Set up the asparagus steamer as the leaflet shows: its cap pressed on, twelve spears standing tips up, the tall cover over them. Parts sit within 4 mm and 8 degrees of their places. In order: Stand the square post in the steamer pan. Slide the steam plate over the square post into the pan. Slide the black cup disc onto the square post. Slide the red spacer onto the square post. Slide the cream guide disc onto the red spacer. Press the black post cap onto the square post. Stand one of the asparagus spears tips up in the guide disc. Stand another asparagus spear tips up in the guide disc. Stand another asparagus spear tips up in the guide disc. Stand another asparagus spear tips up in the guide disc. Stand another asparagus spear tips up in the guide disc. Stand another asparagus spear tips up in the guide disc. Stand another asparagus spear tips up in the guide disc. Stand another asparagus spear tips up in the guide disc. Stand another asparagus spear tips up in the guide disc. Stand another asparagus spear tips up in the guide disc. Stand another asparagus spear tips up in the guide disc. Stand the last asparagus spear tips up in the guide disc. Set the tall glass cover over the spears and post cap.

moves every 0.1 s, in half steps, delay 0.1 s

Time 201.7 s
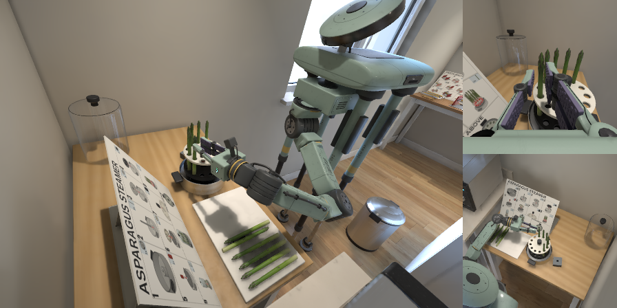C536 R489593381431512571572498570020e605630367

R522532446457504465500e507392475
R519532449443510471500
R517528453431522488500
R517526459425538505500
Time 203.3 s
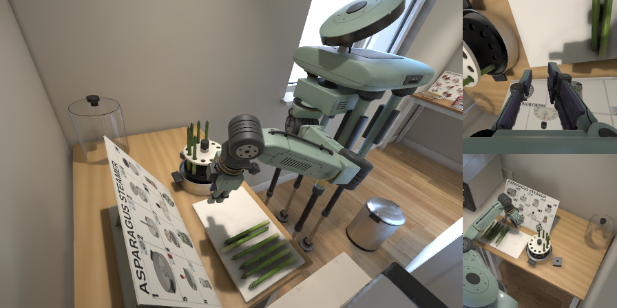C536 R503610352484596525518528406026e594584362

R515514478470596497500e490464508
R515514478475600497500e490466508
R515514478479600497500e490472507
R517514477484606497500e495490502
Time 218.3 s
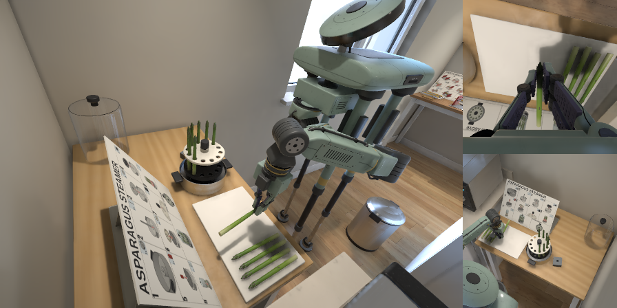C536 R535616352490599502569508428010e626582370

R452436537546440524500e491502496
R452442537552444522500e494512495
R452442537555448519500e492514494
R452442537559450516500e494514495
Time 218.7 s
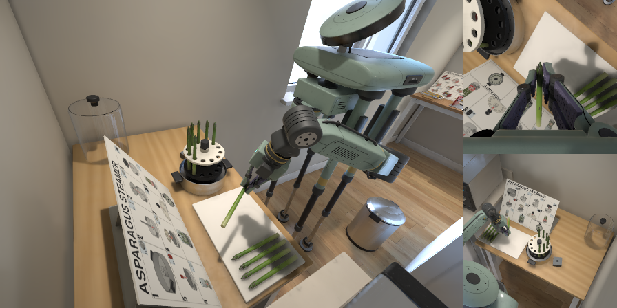C536 R524603360469591526588538471010e623581369

R454442538562452513500
R454442538566456510500
R452442537567460507500
R452442537569464503500
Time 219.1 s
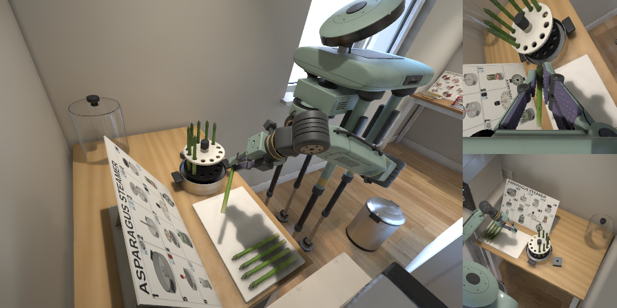C536 R515590368449571550586547521010e622585368

R452440537571466500500e476564485
R452442537576472498500e463592481
R452446537576478498500e450608484
R452446537570484501500e439612489
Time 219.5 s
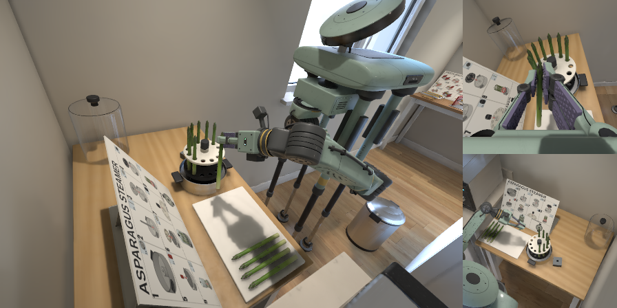C536 R504578376437540566577524559010e617596365

R453446540562490504500e444596496
R454458538548494505500e458566500
R461478533531498505500
R475504521515500507500
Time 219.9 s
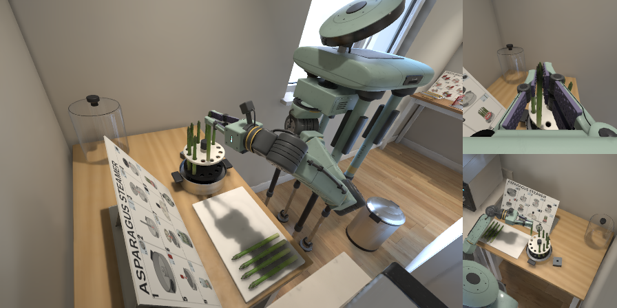C536 R494568384431511572572499569010e606614363

R490526508
R497524501
R500510500
hold
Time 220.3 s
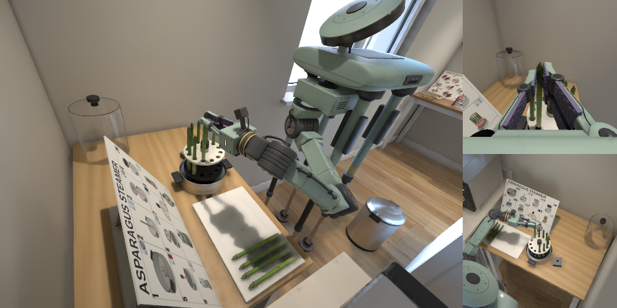C536 R492571386431506572572498569010e604620364

hold
R499512497
R500526496498498499500
R500546496
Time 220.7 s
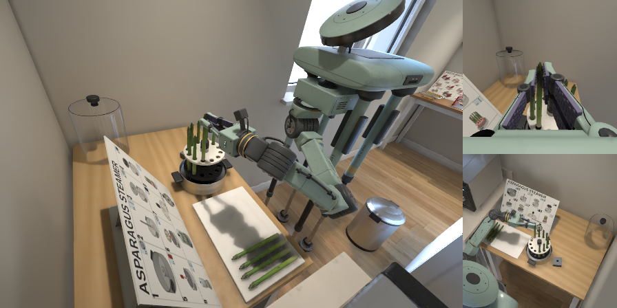C536 R492573386431506572572498569010e604621364

R501556498
R500562500e511536514
R500564500e511534514
R500552500
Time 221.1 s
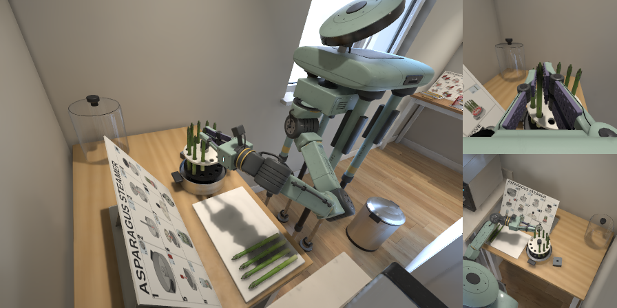C536 R492585385431507572572498570010e606628367

R500538500
R500522500
hold
hold
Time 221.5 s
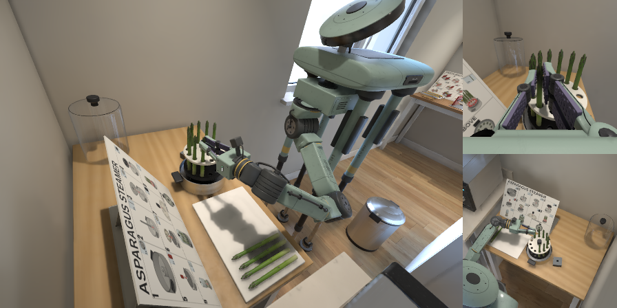C536 R492592385431507572572498570010e607634369

hold
hold
R500500500500500500508
hold
hold
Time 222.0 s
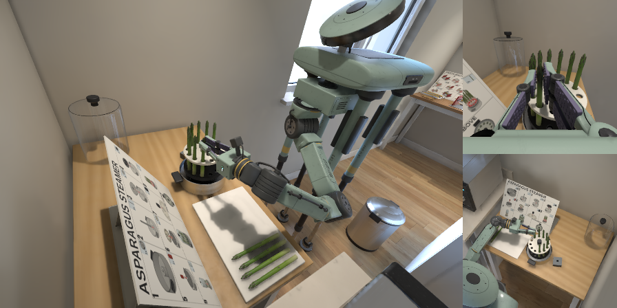C536 R492592385431507572572498570014e607633369

hold
R502500496
R514500484
R527502466497500497509
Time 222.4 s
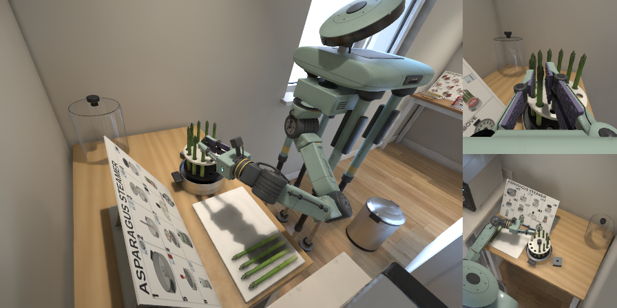C536 R492592385431507572572498569018e607634369

R530512450488502488500
R526524439476502476500e512432479
R519534436463502465500e506402472
R517536435452504460500e495386472
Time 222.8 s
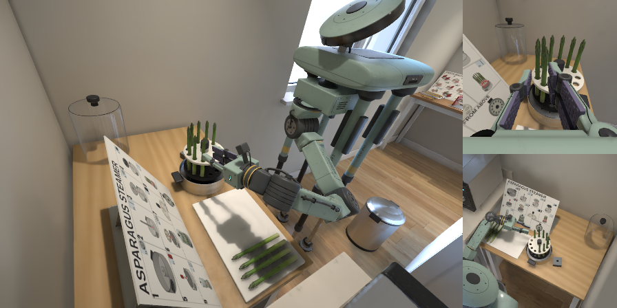C536 R498596374433523571572498569027e610627367

R516534441441512471500e484394477
R513532447431524488500e474416484
R511528457429542507500e467446489
R511522461428556518500e464464492
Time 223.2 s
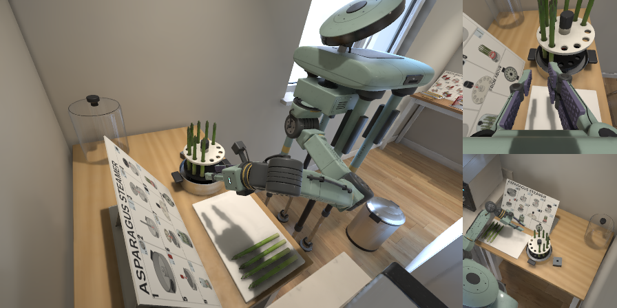C536 R502603362447561559580515558027e607607362

R510520465427568524500e466474493
R510518469431576526500
R509520471436580524500
R509514471442584522500
